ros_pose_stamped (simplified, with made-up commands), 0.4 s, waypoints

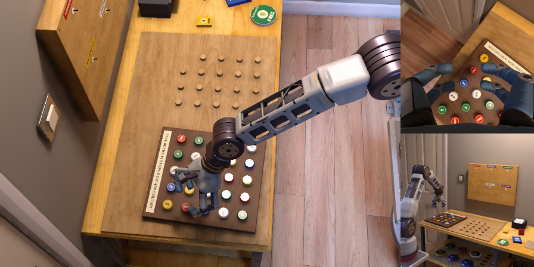R 977 257 133, 39 30 -87, 61 -79 0, 47, tips 18 -32 132, 18 31 130, -18 31 131, -18 -31 131. Base. Camera 821 720 1370, 11 -47 -88, -99 -11 -6
pose: {position: {x: 0.9772, y: 0.2569, z: 0.1332}, orientation: {x: -0.915, y: -0.310, z: -0.244, w: 0.084}}
gripper: {position: 0.0465}
thumb: {thumb_x: 0.0184, thumb_y: -0.0317, thumb_z: 0.1316}
index: {index_x: 0.0184, index_y: 0.0308, index_z: 0.1304}
middle: {middle_x: -0.0184, middle_y: 0.0313, middle_z: 0.1309}
ring: {ring_x: -0.0184, ring_y: -0.0309, ring_z: 0.1308}
base: {forward: 0.0000, left: 0.0000, turn_left: 0.000}

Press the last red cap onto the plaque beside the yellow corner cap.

pose: {position: {x: 0.9533, y: 0.2566, z: 0.1693}, orientation: {x: -0.915, y: -0.310, z: -0.242, w: 0.084}}
gripper: {position: 0.0455}
thumb: {thumb_x: 0.0184, thumb_y: -0.0307, thumb_z: 0.1306}
index: {index_x: 0.0184, index_y: 0.0311, index_z: 0.1302}
middle: {middle_x: -0.0184, middle_y: 0.0312, middle_z: 0.1309}
ring: {ring_x: -0.0184, ring_y: -0.0306, ring_z: 0.1308}
base: {forward: 0.0000, left: 0.0001, turn_left: 0.000}
